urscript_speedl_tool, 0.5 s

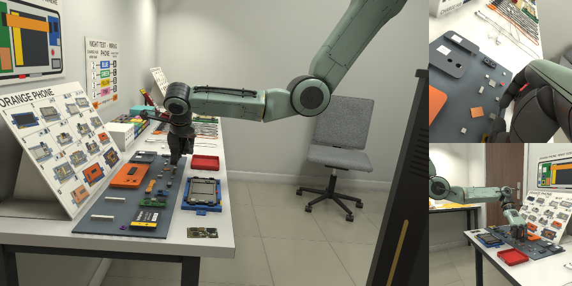R -98 345 941, -1 100 0, 10 0 99, 9, tips 22 36 129, 24 75 131, 8 54 76, -14 51 68. Base. Camera 376, 2 27 96, 100 -8 0

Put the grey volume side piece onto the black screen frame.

speedl(in_tool([-0.143, -0.123, -0.004, 0.00, 0.00, 0.00]), a=5)
rq_move(255)
set_thumb([0.000, 0.000, 0.000])
set_index([0.000, 0.000, 0.000])
set_middle([0.000, 0.000, 0.000])
set_ring([0.000, 0.000, 0.000])
set_base([0.000, 0.000, 0.000])
